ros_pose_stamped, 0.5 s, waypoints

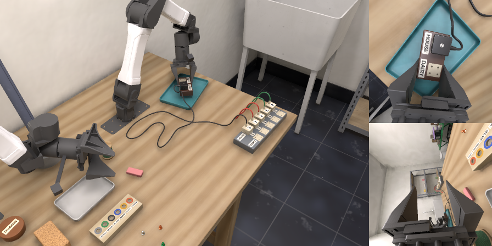R 285 37 134, 82 57 -10, -2 -14 -99, 70. L 132 565 30, 28 -26 -92, -73 -68 -3, 50. Camera 767 -289 789, -44 59 -68, 80 60 1
right_pose: {position: {x: 0.2849, y: 0.0371, z: 0.1341}, orientation: {x: -0.674, y: 0.309, z: -0.341, w: 0.578}}
right_gripper: {position: 0.0704}
left_pose: {position: {x: 0.1318, y: 0.5647, z: 0.0301}, orientation: {x: 0.898, y: -0.395, z: 0.185, w: 0.063}}
left_gripper: {position: 0.0497}

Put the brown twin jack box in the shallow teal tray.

right_pose: {position: {x: 0.2850, y: 0.0372, z: 0.1341}, orientation: {x: -0.674, y: 0.310, z: -0.340, w: 0.578}}
right_gripper: {position: 0.0702}
left_pose: {position: {x: 0.1339, y: 0.5631, z: 0.0184}, orientation: {x: 0.898, y: -0.392, z: 0.186, w: 0.066}}
left_gripper: {position: 0.0397}
